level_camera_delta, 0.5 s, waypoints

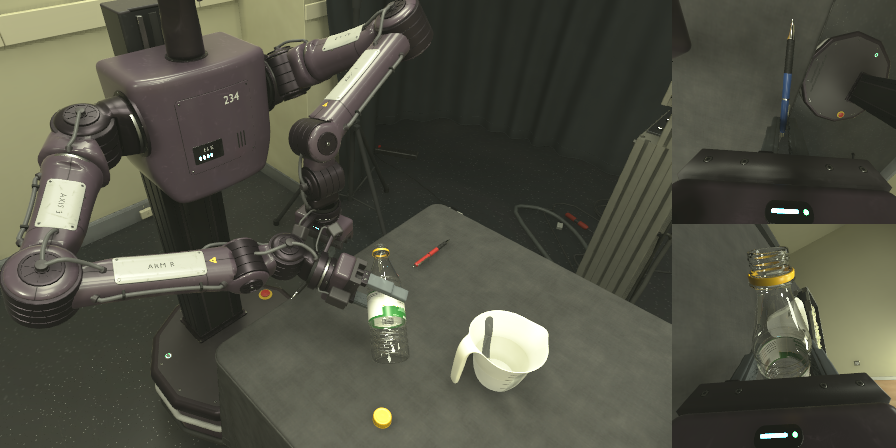R 105 624 560, 92 32 -22, 24 -91 -33, 61. L -20 677 730, 1 100 4, -84 -1 54, 11. Camera 743, 0 62 78, 100 -1 0

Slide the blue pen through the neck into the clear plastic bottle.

R501500500500500500496 L586372561530441490496
